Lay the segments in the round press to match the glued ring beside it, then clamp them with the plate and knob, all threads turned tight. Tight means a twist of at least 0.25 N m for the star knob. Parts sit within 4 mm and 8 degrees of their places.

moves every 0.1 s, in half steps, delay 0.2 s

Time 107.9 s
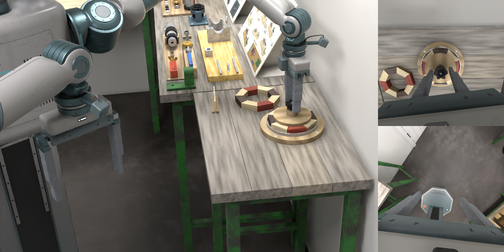C530 R438672490500600500419500441128e377617432 L565720643500600500540500408051e502610682

L498498502500362500500
L498498502500364500500
L498496500500384500500
L498496500500410498500
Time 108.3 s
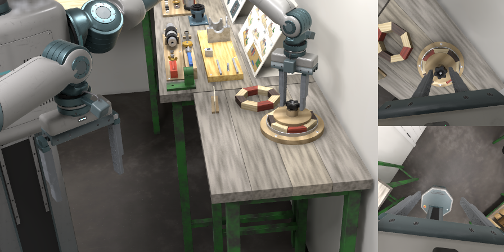C530 R438672490500600500419500441128e377617432 L565720643500600500594500466051e502609681

L498498500500446498500
hold
hold
L496496501500498500500
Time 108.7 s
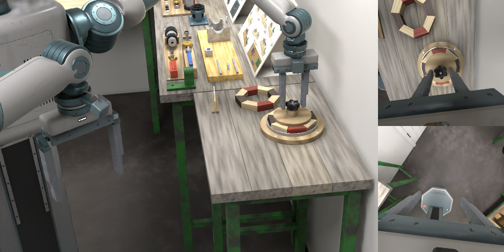C530 R438672490500600500419500441128e377617432 L565720643500600500599500515051e503608680

hold
L498496502500500500460
L498498500500500500460
L498498500500500500461
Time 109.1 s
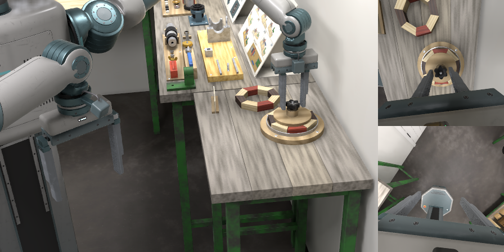C530 R438672490500600500419500441128e377617432 L565720643500600500598500517050e503608680

hold
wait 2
L498498500498528500500e499512504
L498498500498558500500
L498498500500584500500
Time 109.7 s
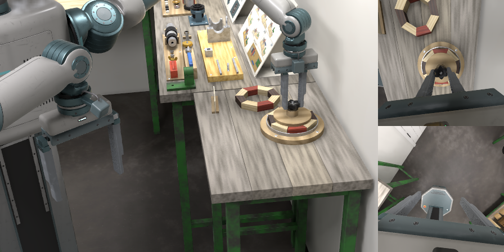C530 R438672490500600500419500441128e377617432 L565720643500600500599500517039e503608680

L498498500500598500500
L498498500500604500500
L498498500500608500500
L498498500500608500500
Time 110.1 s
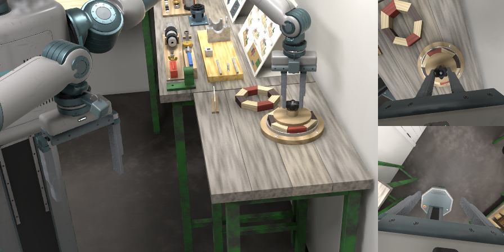C530 R438672490500600500419500441128e377618432 L565720643500600500595500469039e502609681

L498498500500608500500e499514504
L500498500500608500500
L500498500500608500500
L500498500500608500500
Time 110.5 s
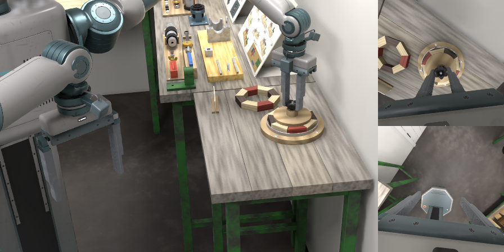C530 R438672490500600500419500441128e377618432 L565720643500600500558500419039e502610682

L500498500500608500500
L500498500500608500500
L500498498500608500500e502510500
L500498498500608500500
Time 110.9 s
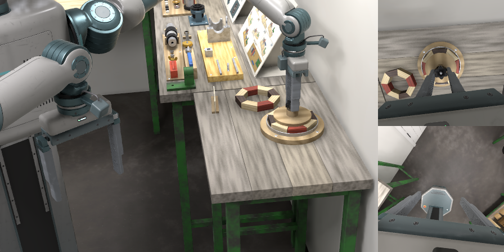C530 R438672490500600500419500441128e377618432 L565720643500600500499500400039e501611682

L500496498500608500500
L498496498500608500500
L498496498500608500500e499514504
L498496498498608498500
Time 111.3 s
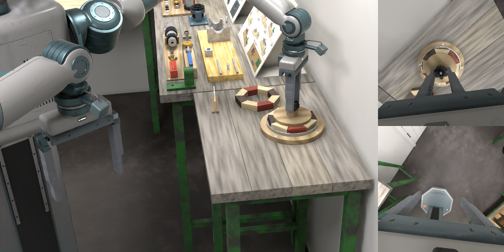C530 R438672490500600500419500441128e377618432 L565720643499600500440500420038e501612683

L498496498498608500500
L498496498498608500500
L498496498498608500500
L498496498498608500500
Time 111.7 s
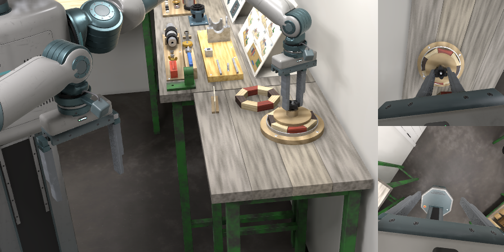C530 R438672490500600500419500441128e377618432 L565720643499600500404500471038e501614683

L498496498498608500500
L498496498498608500500
L498498500500490500500
hold
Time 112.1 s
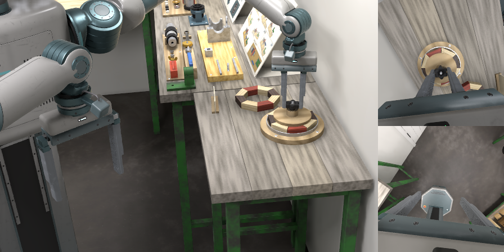C530 R438672490500600500419500441128e377618432 L565720643500600500406500533038e501614684

hold
hold
hold
L498498500500516500500
